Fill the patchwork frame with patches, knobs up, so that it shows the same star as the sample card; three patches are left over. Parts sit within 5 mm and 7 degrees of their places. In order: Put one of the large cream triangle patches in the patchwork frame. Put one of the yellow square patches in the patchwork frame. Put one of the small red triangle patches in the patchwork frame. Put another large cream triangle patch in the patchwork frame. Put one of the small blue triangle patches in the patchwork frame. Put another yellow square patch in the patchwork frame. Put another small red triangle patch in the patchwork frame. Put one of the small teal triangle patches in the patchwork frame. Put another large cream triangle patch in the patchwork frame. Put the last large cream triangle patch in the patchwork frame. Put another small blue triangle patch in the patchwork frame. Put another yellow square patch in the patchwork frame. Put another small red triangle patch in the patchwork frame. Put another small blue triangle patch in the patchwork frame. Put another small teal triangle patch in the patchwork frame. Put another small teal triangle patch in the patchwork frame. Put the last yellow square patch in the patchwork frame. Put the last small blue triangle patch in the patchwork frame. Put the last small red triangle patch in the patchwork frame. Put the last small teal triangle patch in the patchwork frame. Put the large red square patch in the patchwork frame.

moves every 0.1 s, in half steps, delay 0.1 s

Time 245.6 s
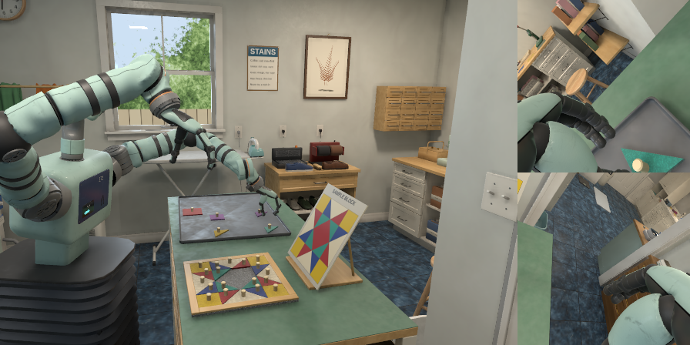C513 R464541444500600500591500459081t513490603i518589604m503590605e384524415 L511621590500600500404500472033t513483604i520438605m505437605e430550623

L498542501t500495500i500505500m500505500
L499544502m500505500
L499538502t500496500i500505500m500505500
L498526499t500496500i500505500m500505500
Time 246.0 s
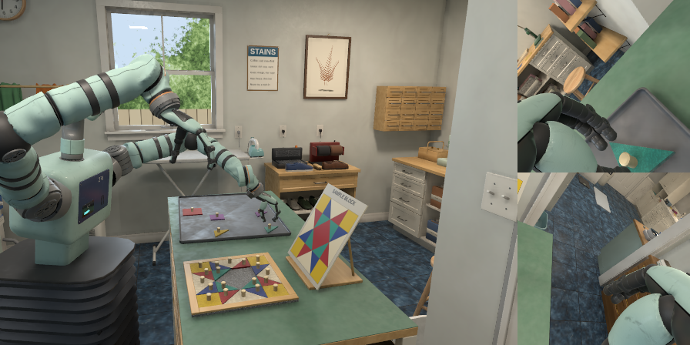C513 R464541444500600500591500459081t513490603i518589604m503590605e384524415 L511628590499600500404500472025t513479604i520442605m505441605e431554623

L496516499i500505500m500505500
L496506501t500496500i500505500m500505500
Lt500496500i500505500m500505500
Lt500496500i500505500m500505500
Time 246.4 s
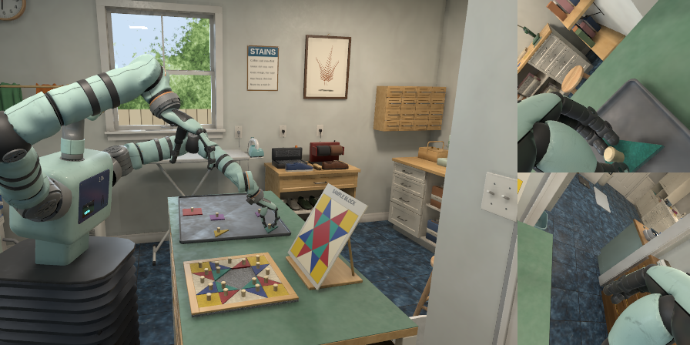C513 R464541444500600500591500459081t513490603i518589604m503590605e384524415 L511633590500600500404500472016t513476604i520447605m505447605e432557622

L498498499t500496500i500504500m500505500
Lt500496500
L498494499t500499500m500501500
L498478501
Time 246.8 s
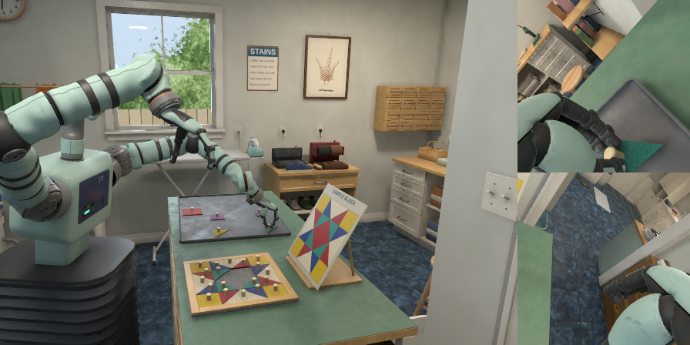C513 R464541444500600500591500459081t513490603i518589604m503590605e384524415 L511633590500600500404500472007t513472605i520452605m505452606e432557622

L498462501
L498448501t500498499i500502499m500502499
L498442501
L498462499
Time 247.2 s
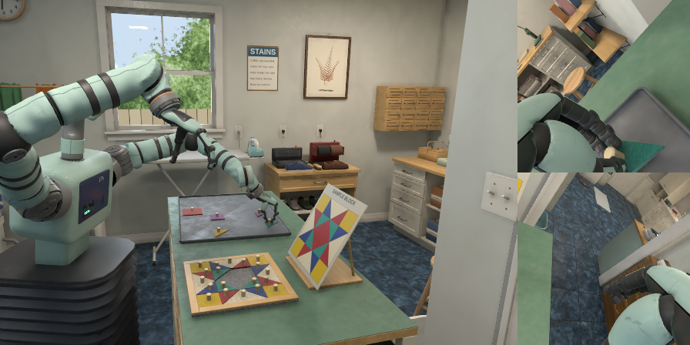C513 R464541445500600500591500459081t513490603i518589604m503590605e384524415 L511626591500600500404500472007t513472605i520453605m505452606e431554623

L498486499
hold
hold
L492490483501508498500i499500500
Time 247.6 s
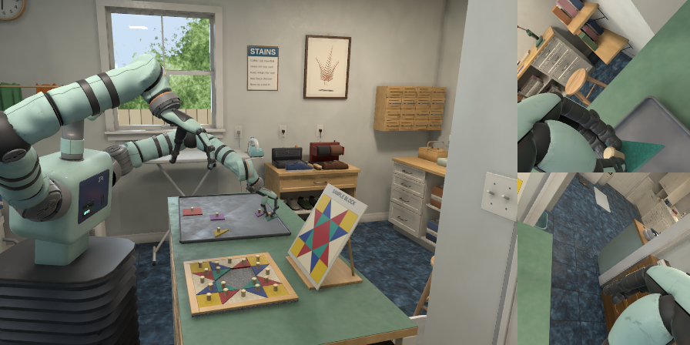C513 R464541444500600500591500459081t513490603i518589604m503590605e384524416 L511622590500600500404500472006t513471604i521453605m506453605e430552624

L487482461501520498500e502490492
L481478430501536498500e504488487
L475480401501550498500
L471486387501558498500
